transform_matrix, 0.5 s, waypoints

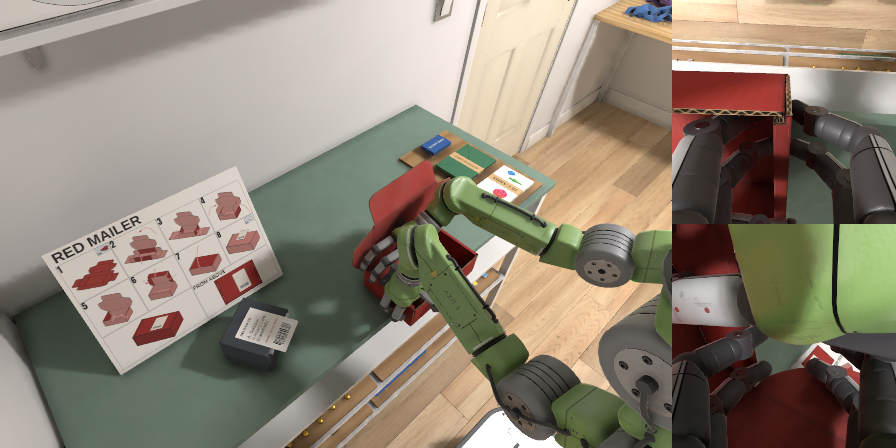R 546 139 900, 14 80 -58, 1 59 81, 31, tips 19 -18 144, 18 28 146, -18 28 147, -18 -19 144. L 471 124 832, 9 -4 -100, -3 100 -4, 3, tips 18 9 143, 18 -11 143, -18 -10 144, -18 8 143. Base. Camera 149 587 1703, 52 -44 -73, -64 -77 0
right matrix: -0.990 0.010 0.142 0.546 0.120 0.588 0.800 0.139 -0.076 0.809 -0.583 0.900; gripper: 0.031; thumb: 0.019 -0.018 0.144; index: 0.018 0.028 0.146; middle: -0.018 0.028 0.147; ring: -0.018 -0.019 0.144
left matrix: -0.996 -0.027 0.089 0.471 -0.030 0.999 -0.038 0.124 -0.088 -0.040 -0.995 0.832; gripper: 0.003; thumb: 0.018 0.009 0.143; index: 0.018 -0.011 0.143; middle: -0.018 -0.010 0.144; ring: -0.018 0.008 0.143
base: 0.000 0.000 0.000

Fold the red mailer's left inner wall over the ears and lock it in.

right matrix: -0.991 0.013 0.135 0.545 0.117 0.587 0.801 0.140 -0.069 0.809 -0.583 0.886; gripper: 0.058; thumb: 0.018 -0.046 0.149; ring: -0.018 -0.046 0.148
left matrix: -0.996 -0.025 0.088 0.471 -0.028 0.999 -0.039 0.124 -0.087 -0.041 -0.995 0.832; gripper: 0.000; thumb: 0.018 0.002 0.140; index: 0.018 0.002 0.137; middle: -0.018 0.007 0.135; ring: -0.018 -0.009 0.135
